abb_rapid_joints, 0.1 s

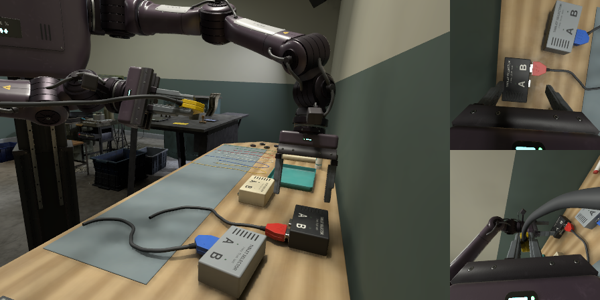R joints 49 8 -92 96 27 -31 -68, 479 266 256, 65 76 -8, 23 -29 -93, 15. L joints 88 47 -115 44 -58 29 -137, 609 463 92, 17 -20 -97, -79 -62 -1, 88. Torso joints 824. Camera 938 61 299, -82 52 -25, 53 85 5
T_ROB_R: MoveAbsJ [49.4,7.8,-91.6,95.6,26.9,-30.7,-67.6], vmax, fine, tool0;
T_ROB_R: g_MoveTo 15.0;
T_ROB_L: MoveAbsJ [87.8,47.4,-115.5,44.4,-57.6,28.9,-136.7], vmax, fine, tool0;
T_ROB_L: g_MoveTo 88.4;
Set_torso [823.6];

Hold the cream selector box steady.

T_ROB_R: MoveAbsJ [49.4,7.8,-91.6,95.7,26.9,-30.8,-67.6], vmax, fine, tool0;
T_ROB_R: g_MoveTo 0.0;
T_ROB_L: MoveAbsJ [90.0,61.8,-112.7,64.0,-58.6,20.7,-136.2], vmax, fine, tool0;
T_ROB_L: g_MoveTo 93.4;
